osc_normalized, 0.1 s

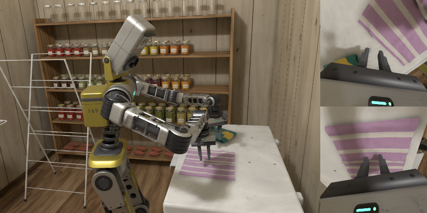R 435 -95 906, 10 3 -99, -99 12 -10, 27. L 529 100 915, 8 -10 -99, -97 -24 -5, 27. Base. Camera 253 -1268 1535, -2 95 -30, 100 0 -4

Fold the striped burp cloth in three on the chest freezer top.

[-0.029, 0.051, 0.000, -0.008, 0.001, 0.114, 0.52, 0.030, -0.011, -0.006, -0.009, 0.001, 0.095, 0.52, 0.000, 0.000, 0.000]
